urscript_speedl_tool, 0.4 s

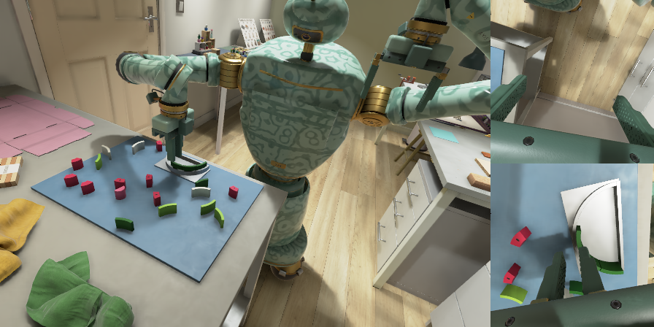R -138 380 575, 0 100 0, 40 0 92, 18. L 355 141 545, 0 100 0, 94 0 -34, 110. Base. Camera 1218, 8 55 83, 99 -15 0

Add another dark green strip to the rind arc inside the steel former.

speedl(in_tool([-0.028, -0.209, -0.007, -0.01, -0.01, -0.27]), a=5) # right
rq_move(212) # right
speedl(in_tool([0.000, 0.000, 0.000, 0.00, 0.00, 0.00]), a=5) # left
rq_move(0) # left
set_base([0.000, 0.000, 0.000])
